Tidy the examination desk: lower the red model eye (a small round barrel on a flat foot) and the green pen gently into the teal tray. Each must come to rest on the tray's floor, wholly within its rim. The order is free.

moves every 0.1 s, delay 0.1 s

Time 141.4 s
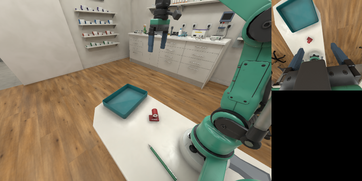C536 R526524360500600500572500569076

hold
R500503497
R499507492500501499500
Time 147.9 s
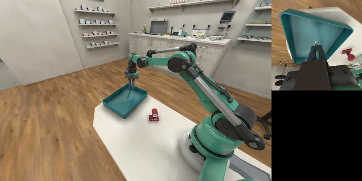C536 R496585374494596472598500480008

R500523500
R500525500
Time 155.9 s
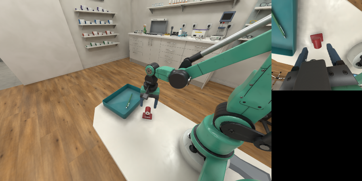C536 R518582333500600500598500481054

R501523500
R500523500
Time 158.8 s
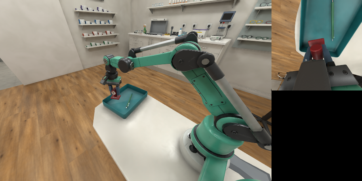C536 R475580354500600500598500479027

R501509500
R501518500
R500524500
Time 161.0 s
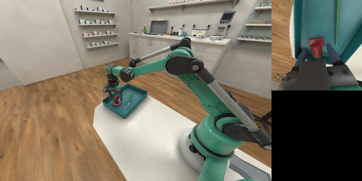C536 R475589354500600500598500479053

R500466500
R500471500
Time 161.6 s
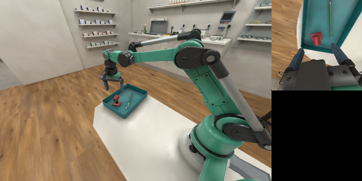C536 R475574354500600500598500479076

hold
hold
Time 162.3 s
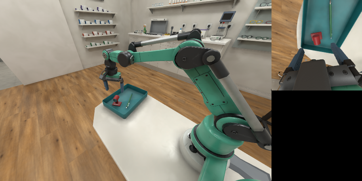C536 R475575354500600500598500479076

done
